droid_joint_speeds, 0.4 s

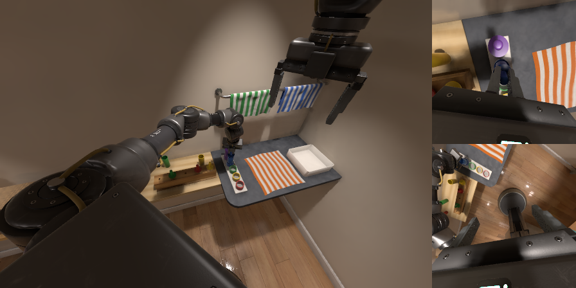R joints 144 -14 -110 66 -84 61 164, 454 56 618, 0 0 -100, 0 -100 0, 110. L joints 75 25 -93 55 -66 -18 146, 676 316 132, 23 12 -97, 47 -88 0, 15. Torso joints 879. Base. Head 35 44. Camera 118 47 779, 60 41 -69, 57 -82 0

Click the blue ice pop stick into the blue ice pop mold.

[0.00, 0.00, 0.00, 0.00, 0.00, 0.00, 0.00, 0.00, -0.01, -0.01, 0.00, -0.02, 0.02, 0.00, -0.01, 1.00, 0.000, 0.000, 0.000, 0.000, 0.00, 0.00]
